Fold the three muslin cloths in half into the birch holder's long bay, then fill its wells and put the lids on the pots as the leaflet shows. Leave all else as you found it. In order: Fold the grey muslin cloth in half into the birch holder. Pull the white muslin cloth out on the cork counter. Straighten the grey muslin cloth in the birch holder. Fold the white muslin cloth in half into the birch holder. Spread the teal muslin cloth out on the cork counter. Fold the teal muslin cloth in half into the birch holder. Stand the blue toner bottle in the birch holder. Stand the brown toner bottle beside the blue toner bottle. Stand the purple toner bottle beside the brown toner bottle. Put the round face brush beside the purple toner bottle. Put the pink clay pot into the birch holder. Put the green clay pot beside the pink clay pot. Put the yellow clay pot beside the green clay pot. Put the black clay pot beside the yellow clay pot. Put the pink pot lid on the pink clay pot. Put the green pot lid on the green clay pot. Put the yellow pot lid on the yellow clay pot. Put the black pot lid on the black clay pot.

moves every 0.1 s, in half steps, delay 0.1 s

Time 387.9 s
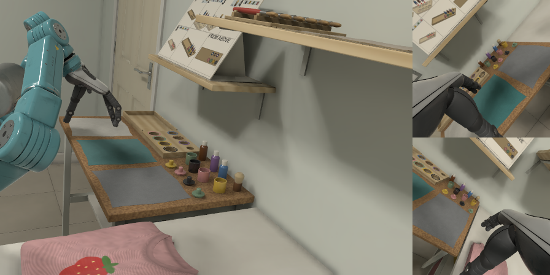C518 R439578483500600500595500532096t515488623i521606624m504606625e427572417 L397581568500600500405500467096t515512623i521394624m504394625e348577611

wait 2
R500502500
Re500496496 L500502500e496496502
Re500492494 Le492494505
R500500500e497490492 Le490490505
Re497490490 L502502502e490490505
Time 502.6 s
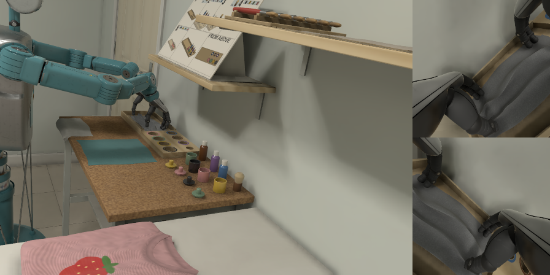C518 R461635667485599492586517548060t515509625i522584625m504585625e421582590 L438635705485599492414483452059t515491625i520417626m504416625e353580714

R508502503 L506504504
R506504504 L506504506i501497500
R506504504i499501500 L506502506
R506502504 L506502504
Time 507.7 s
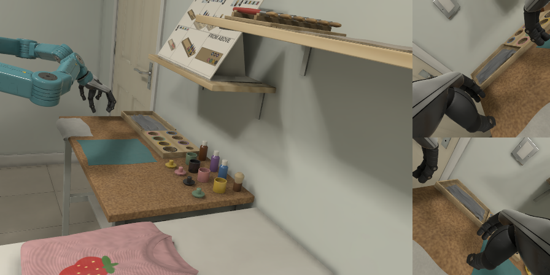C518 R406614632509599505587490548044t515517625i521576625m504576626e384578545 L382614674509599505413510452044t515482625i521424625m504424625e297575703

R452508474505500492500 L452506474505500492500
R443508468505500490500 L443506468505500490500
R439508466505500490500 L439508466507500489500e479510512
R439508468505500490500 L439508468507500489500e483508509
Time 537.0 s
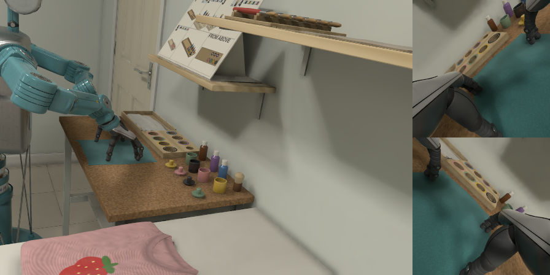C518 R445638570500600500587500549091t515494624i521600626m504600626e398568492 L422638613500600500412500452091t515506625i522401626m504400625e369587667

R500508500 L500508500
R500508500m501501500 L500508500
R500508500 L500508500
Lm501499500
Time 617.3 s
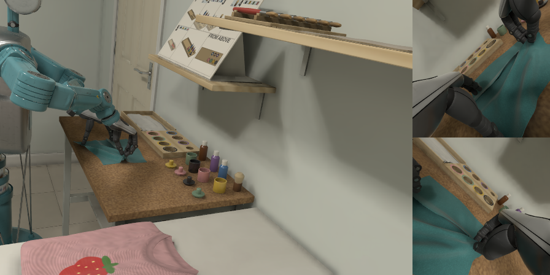C518 R445633570500600500587501549000t515543622i521555625m504556624e397567492 L413638604510599505414511451095t517510623i521400625m504400625e366596660

Lt497498500
L500500500500500500500t496497499
L500498502
L500496502t497497500
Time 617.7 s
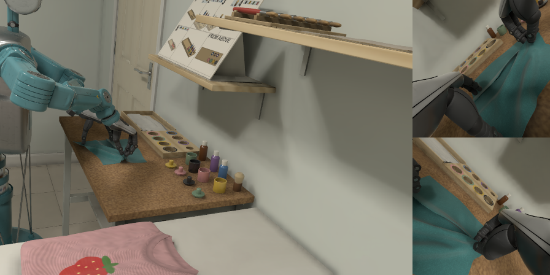C518 R445633570500600500587501549000t515543622i521555625m504556624e397567492 L413637604510599505414511451093t514508623i521400625m504400625e366596659

L500490500502502500500t501499501
L500484500
L500482500t502499501
L500484500
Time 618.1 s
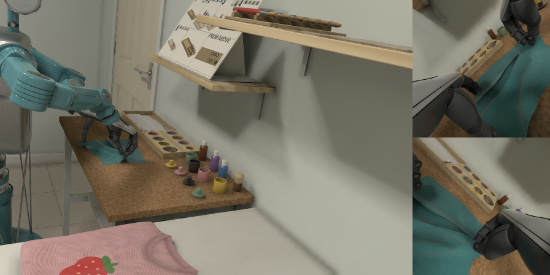C518 R445633570500600500587501549000t515543622i521555625m504556624e397567492 L413635604510599505413511452092t514507624i521400625m504400625e367595660

L500488498
L500492498
L500496500
hold
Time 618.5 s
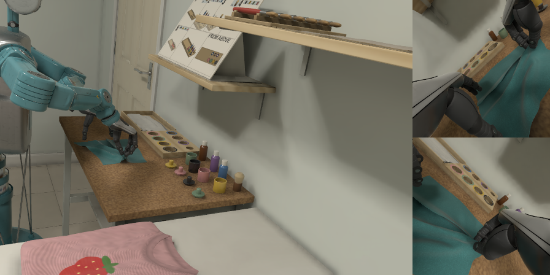C518 R445633570500600500587501549000t515543622i521555625m504556624e397567492 L413633604510599505413511452091t515506624i521400625m504400625e367594659

hold
L504498504t500498500i500501500m500501500
L511496507t501492500i500507500m500507500
L517496511t500487500i500512500m500512500
L521494512500500498500t500488500i500511500m500512500
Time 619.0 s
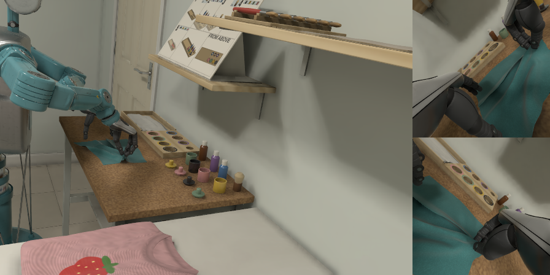C518 R445633570500600500587501549000t515543622i521555625m504556624e397567492 L414632605510599505413511452086t515504624i521403626m504402625e367594660

L525492516t500488500i500511500m500512500
L530490520t500487500i500512500m500512500
L532492522502500500500t500488500i500511500m500512500
L532494522t500490500i500512500m500512500
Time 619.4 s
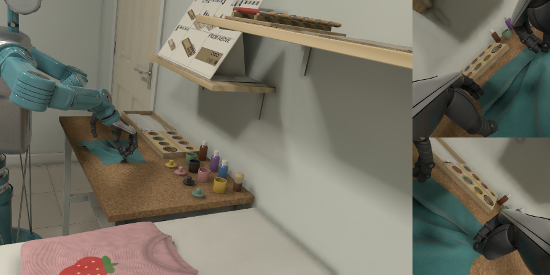C518 R445633570500600500587501549000t515543622i521555625m504556624e397567492 L419631608511599505413512452055t515488624i521418626m504417625e368592662

L534496522t500492500i500505500m500505500
L534498522500500498500t500498500i500505500m500505500e505486512
L534500520t500497500
L534502520500500498500i500504499
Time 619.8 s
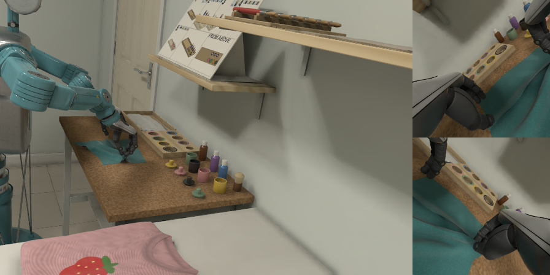C518 R445633570500600500587501549000t515543622i521555625m504556624e397567492 L426630613511599506413512452035t515478624i521428626m504428625e368590664

L534502520t500499500i500501500
L534504520502500498500t500499500
L529512518
L525520514
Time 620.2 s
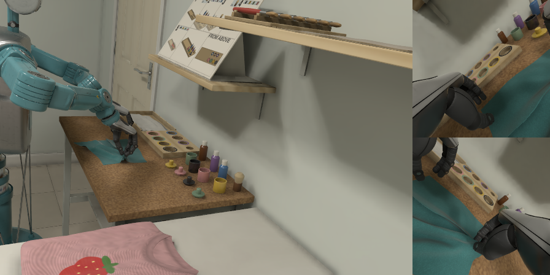C518 R445633570500600500587501549000t515543622i521555625m504556624e397567492 L433630617512599507413513452031t515477624i521430625m504430625e369589665

L515524509
L504524504
L500520500
L500516500
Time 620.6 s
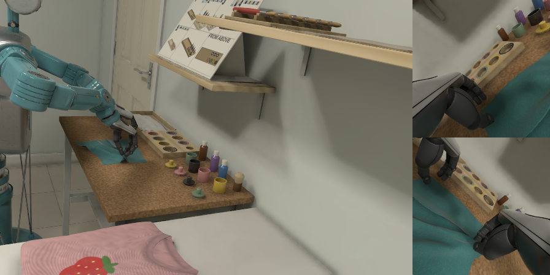C518 R445633570500600500587501549000t515543622i521555625m504556624e397567492 L436635619512599507413514452031t515476624i521430626m504430625e368590665

hold
hold
L500500500
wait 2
L500502500
hold
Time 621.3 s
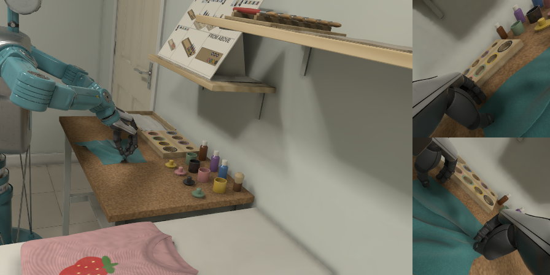C518 R445633570500600500587501549000t515543622i521555625m504556624e397567492 L436637619512599507413514452031t515476624i521430626m504430625e368591665

L500504500
L502504500
L502506500
hold
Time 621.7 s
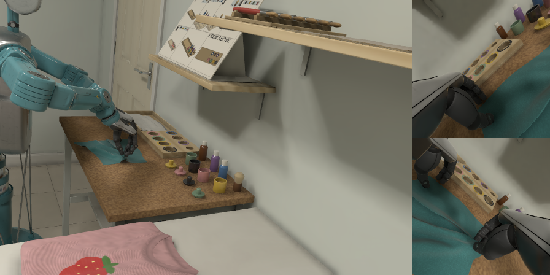C518 R445633570500600500587501549000t515543622i521555625m504556624e397567492 L436637619512599507413514452031t515476624i521430626m504430625e368592664

L500506502
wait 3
L502504502t501501500
L506504504
L510504505
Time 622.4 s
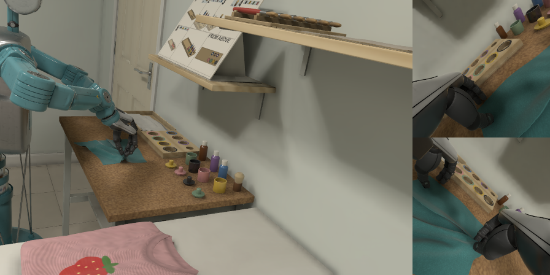C518 R445633570500600500587501549000t515543622i521555625m504556624e397567492 L437638619512599507413514452032t515477624i521430626m504430625e368592664

L510504505
L510504505t502497500
L511504507t502495500
L513504507t502494500
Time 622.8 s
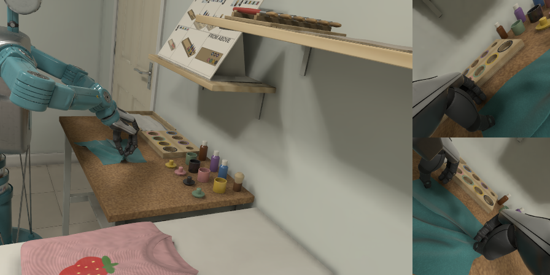C518 R445633570500600500587501549000t515543622i521555625m504556624e397567492 L438637619512599507413513452036t514481625i521430626m504430625e368591664

L513504507t502493499
L510502505t502493499
L510502505
L510502505
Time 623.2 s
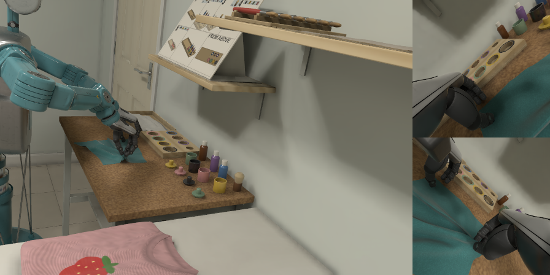C518 R445633570500600500587501549000t515543622i521555625m504556624e397567492 L441638621512599507413514452030t516475624i521430626m504430625e368591664

L510502503t499500500
L510502503t499501500
L510504505t499501500
L510504505
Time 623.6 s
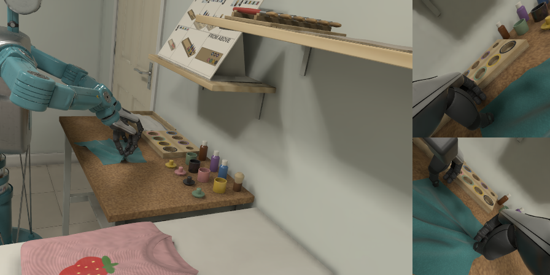C518 R445633570500600500587500549000t515543622i521555625m504556624e397567492 L443638621512599507413514452032t515477624i521430626m504430625e368591663

L511504507
L508504505
hold
L502504504t500496500
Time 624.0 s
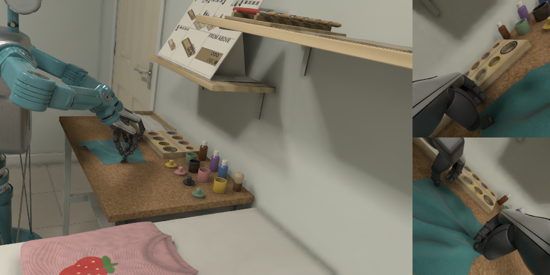C518 R445633570500600500587501549000t515543622i521555625m504556624e397567492 L444637622512599507413514452033t515479624i521430626m504430625e368590662

hold
Lt501495500
hold
Lt501494499
hold
L500500500500500500500
L500496500
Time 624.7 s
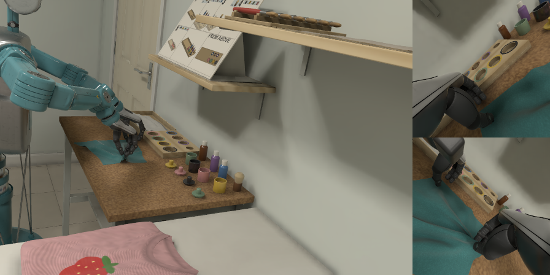C518 R445633570500600500587501549000t515543622i521555625m504556624e397567492 L444638622512599507413514452030t515475624i521430626m504430625e368590663

L502492502t500501500
L500488502t500503500
L500482500
L500480498
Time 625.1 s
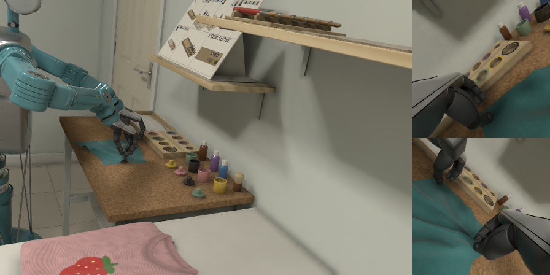C518 R445633570500600500587501549000t515543622i521555625m504556624e397567492 L444636622512599507413514452029t516474624i521430626m504430625e369590663

L500480498
L500484500
L500490502
L500496500
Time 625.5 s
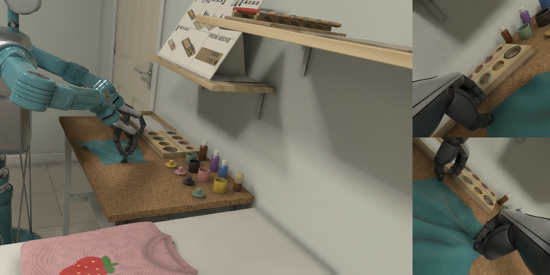C518 R445633570500600500587501549000t515543622i521555625m504556624e397567492 L444632622512599507413514452031t515476624i521430626m504430625e369588663

hold
hold
hold
L496500498t500505501i500496500m500496500
L490500495t500510501i500490500m500490500
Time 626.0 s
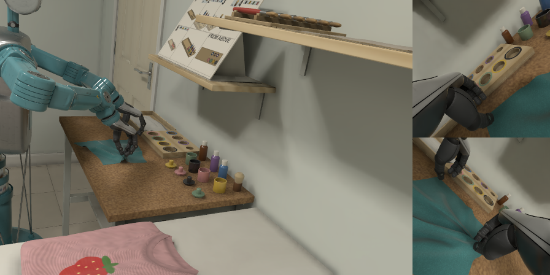C518 R445633570500600500587501549000t515543622i521555625m504556624e397567492 L444631622512599507413514452032t515477624i521429626m504429625e369588663

L481500491498500502500t500511500i500489500m500489500
L475500488i500493500m500493500
L471500484498500504500e502492504
L467502482498500504500e504484506
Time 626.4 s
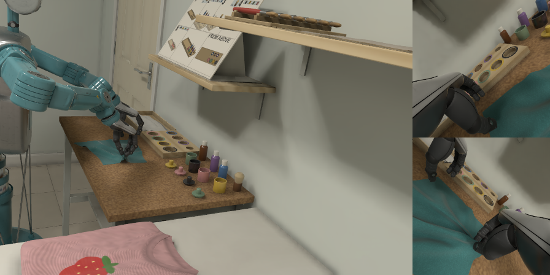C518 R445633570500600500587501549000t515543622i521555625m504556624e397567492 L439632619511599506413512452053t515487624i521419626m504419625e369588664

L464500481498500506500e502490504
L462502481496500506500e500502500
L462500479496500506500e498506500
L462500481498500506500e498506498
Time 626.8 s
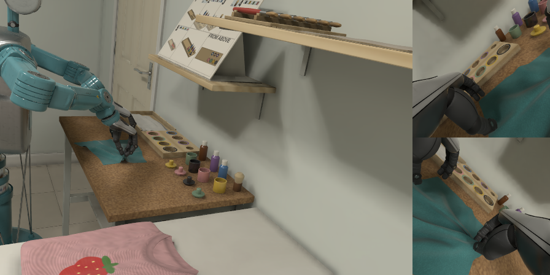C518 R445633570500600500587501549000t515543622i521555625m504556624e397567492 L432632616508600504413508452053t515487624i521419626m504419625e369587665

L462500481498500506500e498506496
L464502481496500504500e498508496
L469502482496500504500
L473502486498500504500
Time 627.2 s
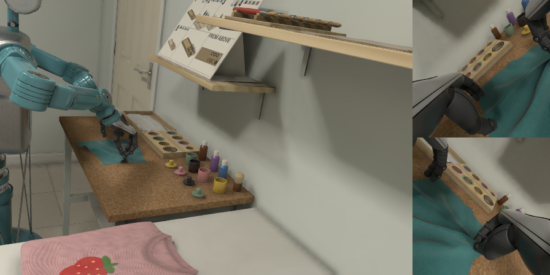C518 R445633570500600500587501549000t515543622i521555625m504556624e397567492 L424632611504600502413505452053t515487624i521419626m504419625e369589665

L481500489
L485500493500500502500e504490498
hold
hold
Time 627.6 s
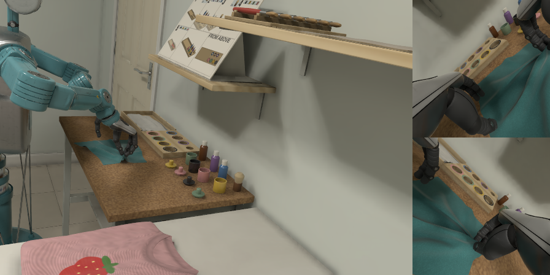C518 R445633570500600500587501549000t515543622i521555625m504556624e397567492 L420632610503600501413503452053t515487624i521419626m504419625e369589664

hold
L500502498t500495500i500505500m500505500
L500504498i500503500m500502500
L498506500t500497500i500502500m500502500
L498508500t500498500i500502500m500501500
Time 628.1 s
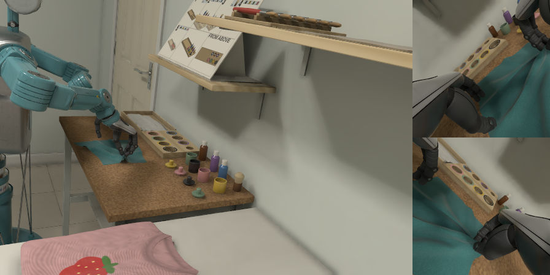C518 R445633570500600500587501549000t515543622i521555625m504556624e397567492 L420632609502600501412503452047t516484624i521422626m504422625e369588664

L498512500498500502500t500492499i500506499m500504499
L500514498t500499500i500502500m500501500
L500514498m500501500
L498512498i500498500
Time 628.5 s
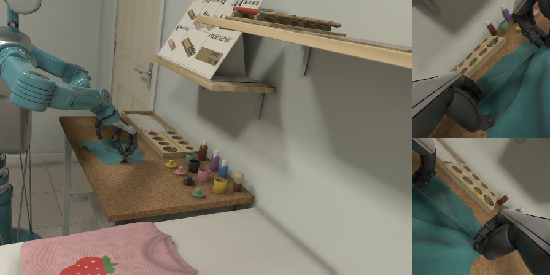C518 R445633570500600500587501549000t515543622i521555625m504556624e397567492 L420635609501600500412501452040t516480624i521426625m504424625e368590664

L498512500
L498510500
L500508500
L500504500
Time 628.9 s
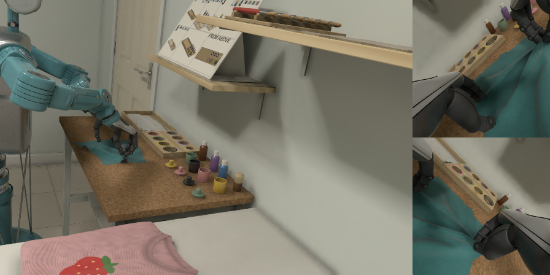C518 R445633570500600500587501549000t515543622i521555625m504556624e397567492 L420637609501600500412501452043t515482624i521424625m504424625e368591664

L500502500
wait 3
L500502500
L500506500
L500508500
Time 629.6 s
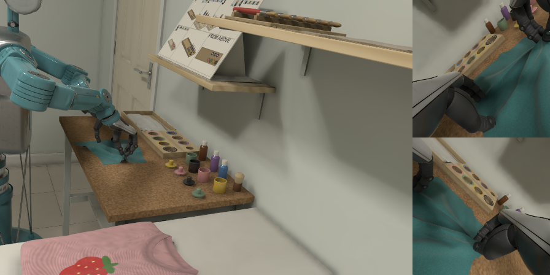C518 R445633570500600500587501549000t515543622i521555625m504556624e397567492 L420638609501600500412501452043t515482624i521424625m504424625e368591664

L500508500
L500508500
hold
hold
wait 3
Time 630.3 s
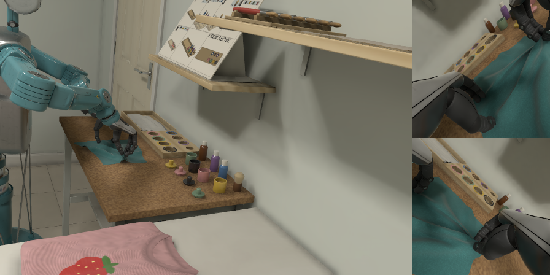C518 R445633570500600500587501549000t515543622i521555625m504556624e397567492 L420638609501600500412501452043t515482624i521424625m504424625e368592664

Lt500500501
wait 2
L500508502t500495500i500504500m500505500
L502506504
L506506504t500495500i500504500m500505500
L508506505t500494500i500504500m500505500
L509506507i500504500
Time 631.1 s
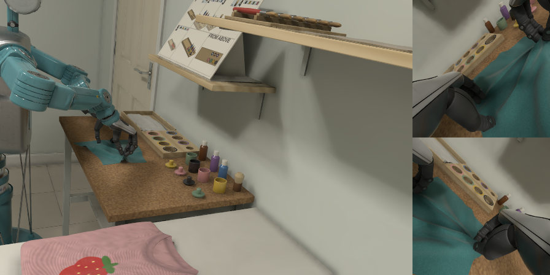C518 R445633570500600500587501549000t515543622i521555625m504556624e397567492 L420638609501600500412501452039t515483625i521428625m504429625e368592664

L509506507t501492499
L509508507t501494499
L506506506t501489498i500502499m500501499
Lt502482497i500506499m500503499
